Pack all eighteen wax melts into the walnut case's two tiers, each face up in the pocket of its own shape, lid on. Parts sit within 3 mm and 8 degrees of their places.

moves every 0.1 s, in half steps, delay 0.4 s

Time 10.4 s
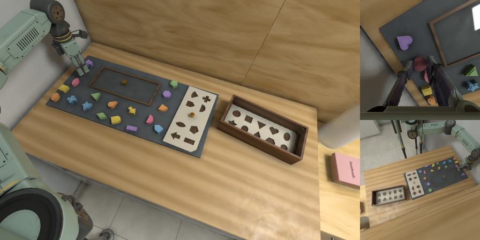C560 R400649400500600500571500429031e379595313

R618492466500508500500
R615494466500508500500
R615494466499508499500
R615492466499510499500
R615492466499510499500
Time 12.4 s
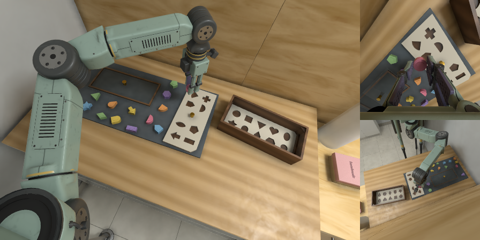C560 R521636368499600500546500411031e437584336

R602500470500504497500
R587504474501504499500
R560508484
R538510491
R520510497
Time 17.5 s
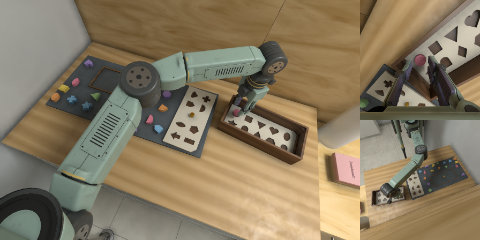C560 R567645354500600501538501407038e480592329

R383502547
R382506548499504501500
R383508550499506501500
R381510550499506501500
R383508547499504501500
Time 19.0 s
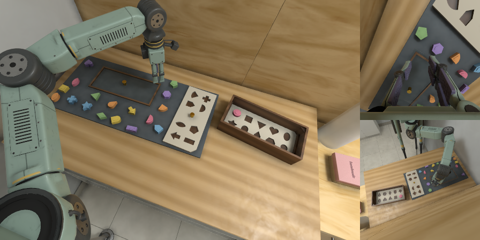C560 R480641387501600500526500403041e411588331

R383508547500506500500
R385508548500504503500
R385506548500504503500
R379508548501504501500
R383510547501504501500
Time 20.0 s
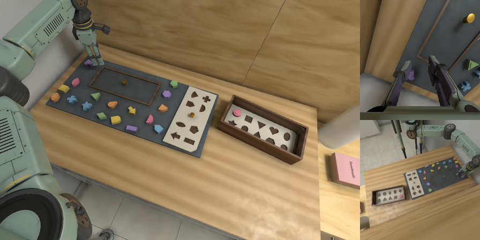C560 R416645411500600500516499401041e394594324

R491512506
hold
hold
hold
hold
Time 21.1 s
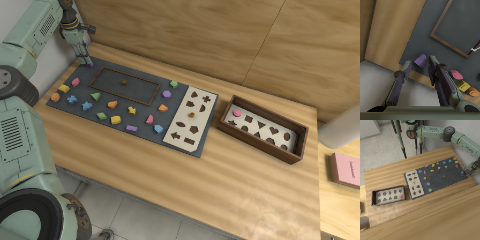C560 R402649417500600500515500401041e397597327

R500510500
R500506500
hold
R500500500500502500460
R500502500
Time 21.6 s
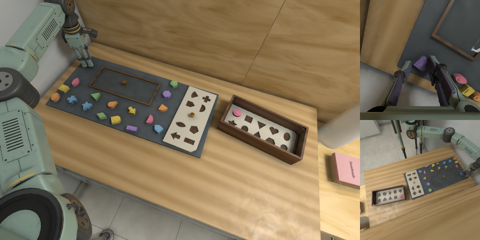C560 R402654417500600500515500401041e397599327

hold
hold
hold
hold
hold
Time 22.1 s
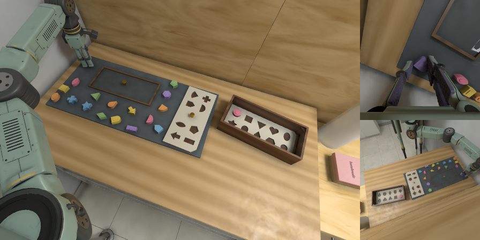C560 R402655417500600500514500401033e396600327

hold
R500486500
R501468499500498500500
R516450493500494500500
R536442485499490499500
R567454471499484499500
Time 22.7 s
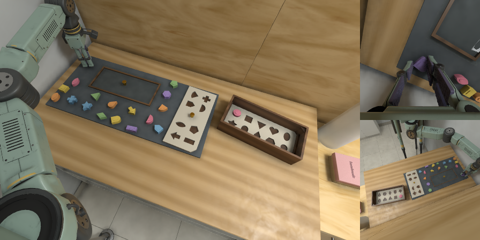C560 R402655417500600500514500401032e396600327

R594470459500474500500
R609484452500466500500
R614490450499462499500
R615492452497458497500e507492501
R618494449499452499500e515496510
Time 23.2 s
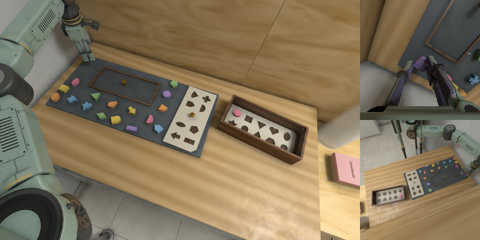C560 R410643413500600500522500403032e395593325

R617494450499448499500e522492512
R617496450499446499500
R618494449499442499500
R618494449499440499500
R615494449499440499500
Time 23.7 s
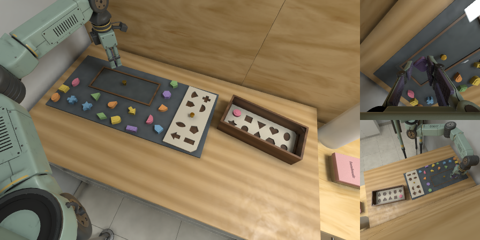C560 R441640401500600501556501417032e395590324

R615494449500438500500
R614494450500438500500
R617494450499436499500
R618494449500436497500
R615494449501436499500
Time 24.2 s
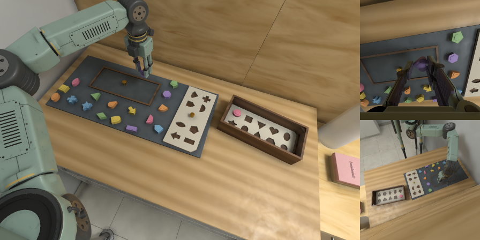C560 R473638387500600500591500458032e406585328

R615492449500438500500
R612492452499442499500
R617494450500442497500e592498505
R614494450501446499500e592514505
R617494448500448500500e599514498
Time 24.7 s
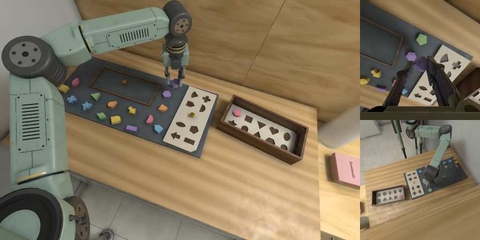C560 R505637374500600500599500516032e425579333

R615494449500452500500
R617494448501456499500
R612496452501462499500
R604498455501468499500
R587502463501476499500
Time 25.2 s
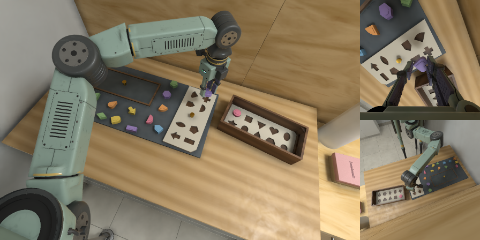C560 R536635362500600499578501563032e450579334

R567504471501484499500
R541506482501490499500
R524508490
R513508496499498499500
hold
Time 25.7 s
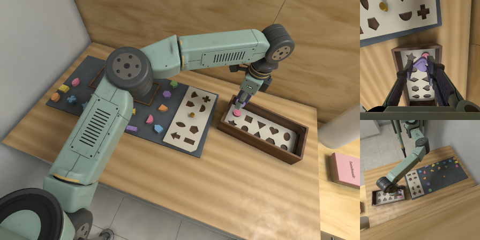C560 R565634349499600500553501585032e478580327

hold
hold
hold
hold
B499498500
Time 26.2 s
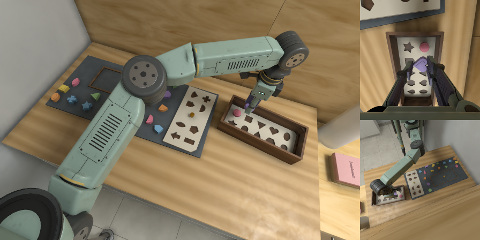C560 R572636347500600500548500588032e485582324

B499492500
R501500499 B499484500
B499476500
B498469501
B498464501
B498463500
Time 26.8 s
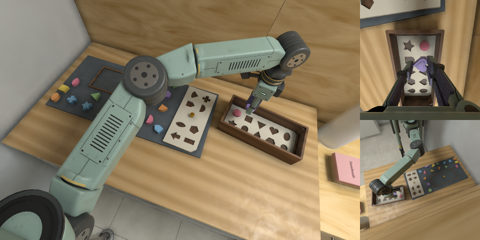C560 R573635346500600500548500587032e485582324

B498463500
B498465501
B498468501
B498475500
B499483500
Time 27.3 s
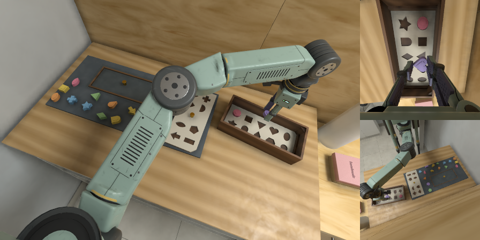C560 R590636339500600500548500588032e501582317

B500491500
hold
hold
hold
hold
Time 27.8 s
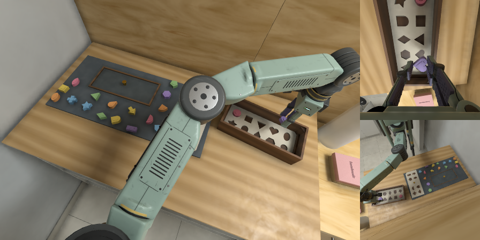C560 R603636334500600500548500588032e515582311

hold
R497514500
R494528500500498500500
R494536500
R497536500
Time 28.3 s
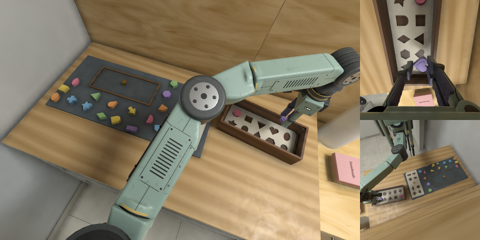C560 R603636334500600500548500588032e515582311

R500538500
R501538501
R500536500
R500532500
R500522500
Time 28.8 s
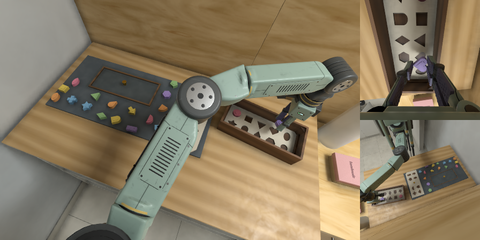C560 R602644334500600500547500588032e514585313

R500514500
hold
R500502500
hold
hold
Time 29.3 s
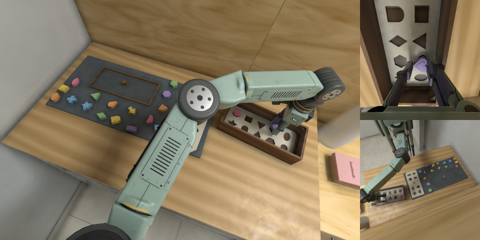C560 R602652334500600500547500588032e514589314

hold
R500502500
R500504500501500499500
R500508500
R500510500
R500512500
R500510500
R500506500
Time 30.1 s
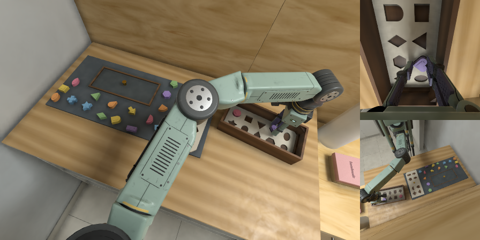C560 R602653334501600500548499588032e513589315

hold
hold
R500504500500500500510
R500504500500500500506
hold
hold
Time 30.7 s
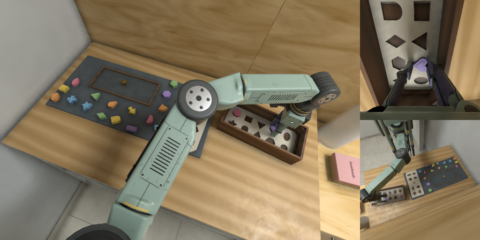C560 R602655334501600500547499588032e513590315

R500498500
hold
hold
R500484500
R500466500
R500442500
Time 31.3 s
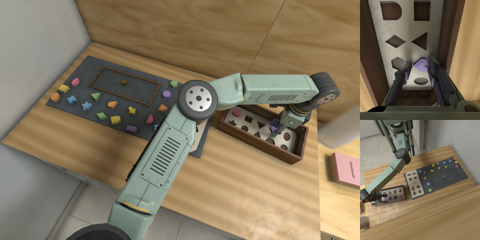C560 R602655334501600500547499588038e513590315

R496426501
R477430508
R453452518500504500500
R422474532500506500500
R402492540499510501500
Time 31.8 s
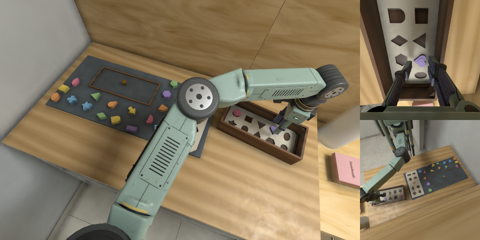C560 R602646334501600500547499588038e513587314

R389502544499512501500
R385508545499514501500
R383510547499516501500
R383510547499516501500
R382510548499516501500
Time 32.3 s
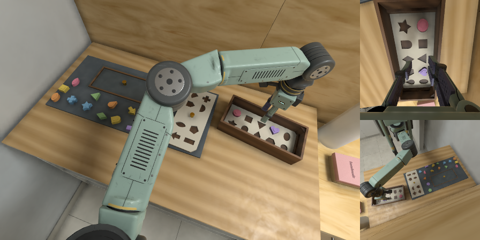C560 R583637341501600500553499585038e498580318

R383510547499518501500
R382510545500518503500
R382510545501518501500
R383510547500516500500e414516486
R385510545499516501500e421520485
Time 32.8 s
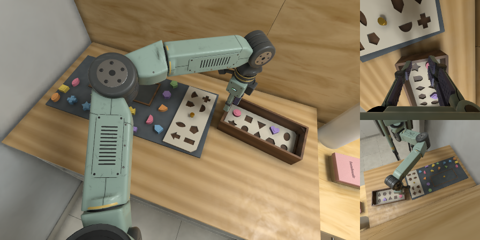C560 R551640353501600500564499577038e469579321

R385512545500514503500
R388510545500512503500
R399508540499510501500
R415508533500508500500
R437506525
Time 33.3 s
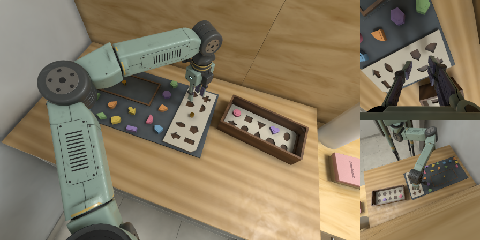C560 R519642364501600500576499565038e444582317

R460504517501502501500
R479502510
R486500505
hold
hold
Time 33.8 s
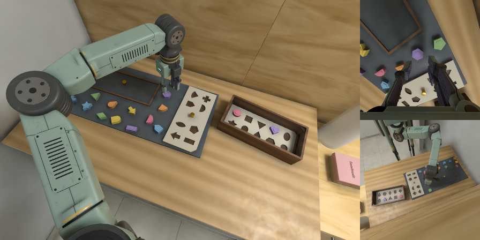C560 R496644373501600500580499560038e430584311

hold
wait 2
R501504501500506500500
R501508501500510500500
R501514501500510500500
R501518501500508500500
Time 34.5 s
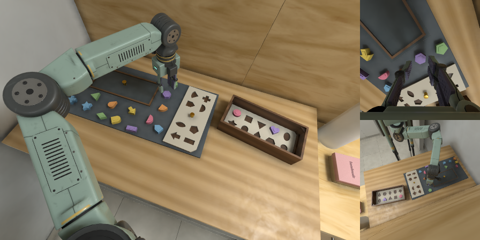C560 R494644374500600500581500559038e429585311

R501524501
R501526501500502500500
R500524500
R500522500
R500518500
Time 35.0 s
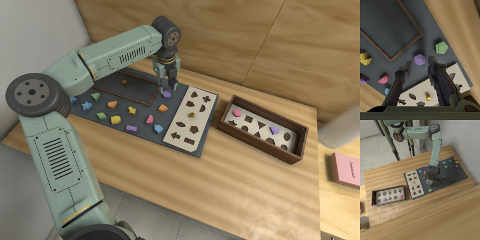C560 R494647374500600500584500554038e429586311

R500514500
R500510500
R500506500
hold
hold
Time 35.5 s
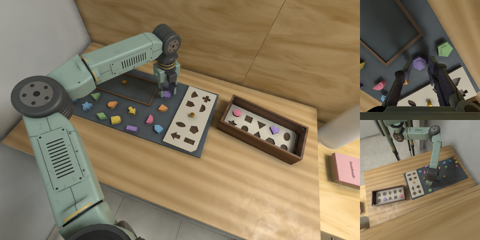C560 R494653374500600500585500553038e429589312

R500500500500500500462
R500502500
hold
hold
hold
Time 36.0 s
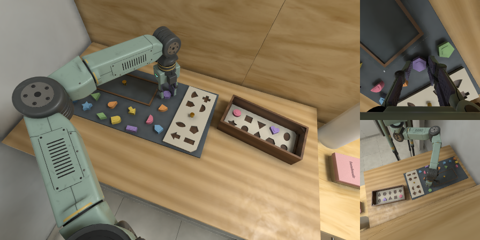C560 R494655374500600500585500553038e429590312

hold
hold
hold
R499488499
R501470499
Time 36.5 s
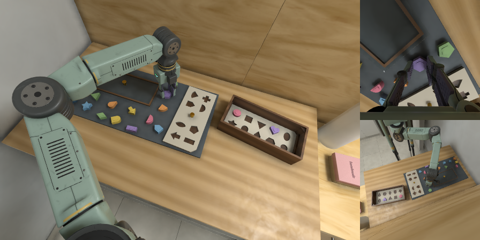C560 R494655374500600500585500553031e429590312

R513452493500502500500
R531446483
R560456467500506500500
R587470454500510500500
R601480446499514501500
R611484442499516499500
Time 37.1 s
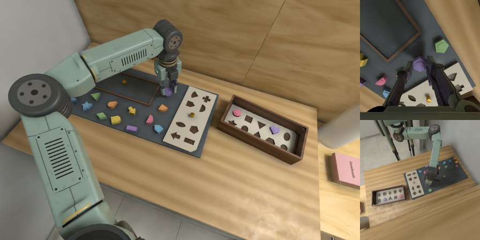C560 R496648373500600500585500552031e429587312

R608488442499516499500
R610488440499518499500e569498522
R610488440500520500500e575498519
R611490439500520500500e580498517
R611490439500520500500
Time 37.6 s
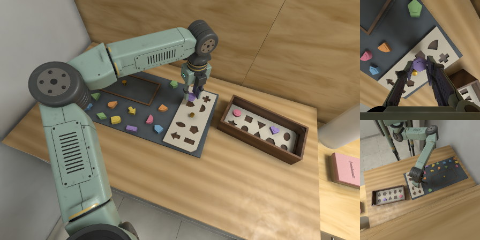C560 R521641360500600500591500542031e441581316

R612488441500522497500
R607490443500520497500
R608490442499518499500
R608490442500518500500
R610492440501516499500
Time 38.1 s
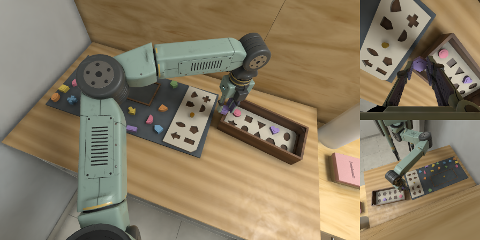C560 R552637345499600500597501525031e463580321

R605496442501514499500
R597504447501512499500
R574518461
R548534475500504497500
R523554489
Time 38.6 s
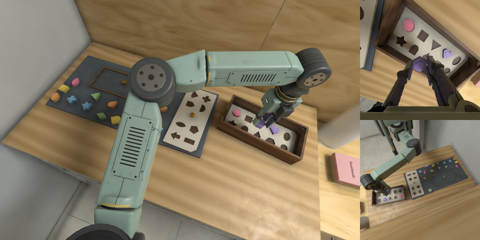C560 R581635329499600500600501509031e489580320

R506568497
R499558501
R499540501500500500500
R500522500
R500514500
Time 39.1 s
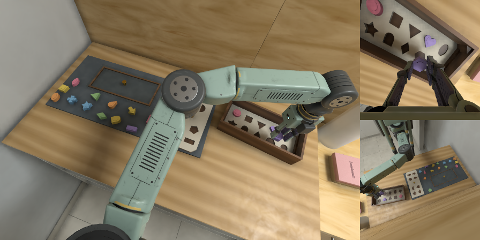C560 R596644322500600500600500503031e506584317

hold
hold
hold
hold
hold
